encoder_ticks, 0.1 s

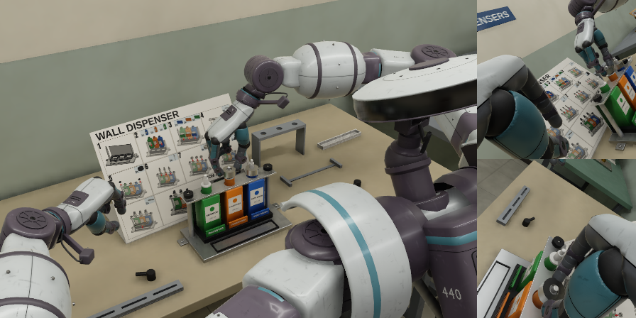R joints 131 28 -87 107 106 -58 -13, 621 137 982, -2 -1 -100, -1 100 -1, 15, tips 22 34 153, 23 82 155, 8 56 78. L joints 121 116 -86 125 154 -38 -69, 505 451 1014, 42 -41 -81, -58 57 -58, 4, tips 21 -41 153, 24 -76 155, 8 -54 93. Torso joints 313. Base. Camera -383 575 1671, 77 -36 -52, -43 -90 -2
3539,2364,1055,3262,3253,1387,1902,15,22,34,153,23,82,155,8,56,78,3420,3364,1066,3469,3803,1612,1263,4,21,-41,153,24,-76,155,8,-54,93,313,0,0,2048

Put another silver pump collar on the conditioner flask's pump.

3536,2364,1054,3263,3249,1389,1901,1,23,45,151,25,70,152,8,56,78,3419,3364,1066,3469,3803,1612,1263,4,21,-41,153,23,-76,155,8,-54,93,313,0,0,2048
